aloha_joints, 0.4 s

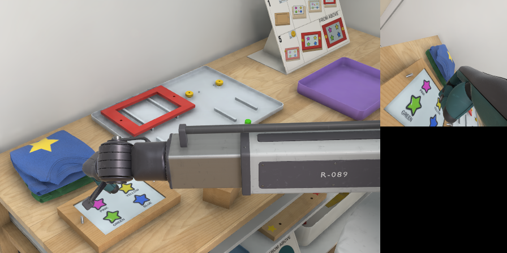R joints -42 84 110 -45 -68 45, 614 330 81, 8 -39 -92, 100 3 7, 0, tips 22 45 80, 18 50 119, 6 37 87, -9 31 78, -20 32 71. Torso joints 590. Base. Camera -114 811 842, 58 -59 -56, -70 -72 3
[-0.726, 1.458, 0.110, -0.787, -1.185, 0.778, 0.00, 0.022, 0.045, 0.080, 0.018, 0.050, 0.119, 0.006, 0.037, 0.087, -0.009, 0.031, 0.078, -0.020, 0.032, 0.071, 0.590, 0.000, 0.000, 0.000]

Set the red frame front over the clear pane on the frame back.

[-0.725, 1.464, 0.121, -0.831, -1.321, 0.669, 0.00, 0.021, 0.045, 0.080, 0.018, 0.050, 0.119, 0.007, 0.037, 0.087, -0.009, 0.031, 0.078, -0.019, 0.032, 0.071, 0.590, 0.000, 0.000, 0.000]
